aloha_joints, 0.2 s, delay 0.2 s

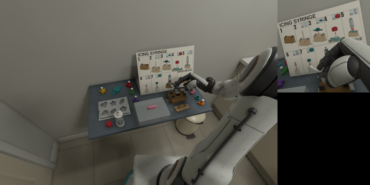R joints 36 22 118 58 70 -92, 581 -72 117, 5 75 -65, 100 -5 3, 3, tips 21 53 176, 33 77 178, 9 78 178, -14 59 82, -31 58 75. Torso joints 496. Base. Head 2 50. Camera 19 158 719, 65 2 -76, 3 -100 0
[0.631, 0.384, 2.062, 1.018, 1.226, -1.603, 0.02, 0.021, 0.053, 0.176, 0.033, 0.077, 0.178, 0.009, 0.078, 0.178, -0.014, 0.059, 0.082, -0.031, 0.058, 0.075, 0.496, 0.000, 0.000, 0.000, 0.029, 0.864]

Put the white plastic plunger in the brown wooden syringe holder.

[0.633, 0.406, 2.038, 0.987, 1.229, -1.583, 0.00, 0.022, 0.059, 0.175, 0.033, 0.075, 0.177, 0.009, 0.076, 0.177, -0.014, 0.060, 0.082, -0.030, 0.058, 0.075, 0.496, 0.000, 0.000, 0.000, 0.028, 0.864]
